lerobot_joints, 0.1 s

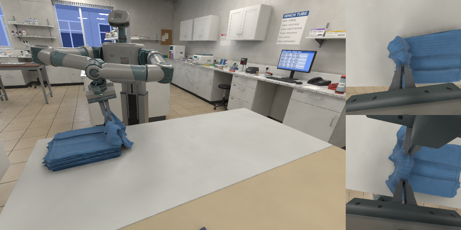R joints 92 8 -96 101 -93 76 -122, 537 101 186, 6 13 -99, 58 -81 -8, 7. L joints 83 29 -82 87 -89 102 95, 625 162 185, -18 4 -98, 57 -81 -14, 8. Torso joints 749. Base. Camera 1359 625 555, -91 -15 -38, -18 98 4
{"right_j1.pos": 92.5, "right_j2.pos": 8.4, "right_j3.pos": -96.1, "right_j4.pos": 101.1, "right_j5.pos": -92.7, "right_j6.pos": 76.4, "right_j7.pos": -122.0, "right_grip.pos": 5, "left_j1.pos": 82.8, "left_j2.pos": 28.8, "left_j3.pos": -81.6, "left_j4.pos": 87.4, "left_j5.pos": -89.3, "left_j6.pos": 101.9, "left_j7.pos": 94.7, "left_grip.pos": 6, "t1.pos": 748.9, "forward.pos": 0.0, "left.pos": 0.0, "turn_left.pos": 0.0}

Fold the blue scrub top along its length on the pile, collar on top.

{"right_j1.pos": 91.5, "right_j2.pos": 10.4, "right_j3.pos": -96.2, "right_j4.pos": 100.7, "right_j5.pos": -92.5, "right_j6.pos": 75.6, "right_j7.pos": -124.4, "right_grip.pos": 4, "left_j1.pos": 84.1, "left_j2.pos": 26.0, "left_j3.pos": -84.6, "left_j4.pos": 83.7, "left_j5.pos": -88.5, "left_j6.pos": 100.9, "left_j7.pos": 94.1, "left_grip.pos": 5, "t1.pos": 749.3, "forward.pos": -0.1, "left.pos": 0.1, "turn_left.pos": 0.0}
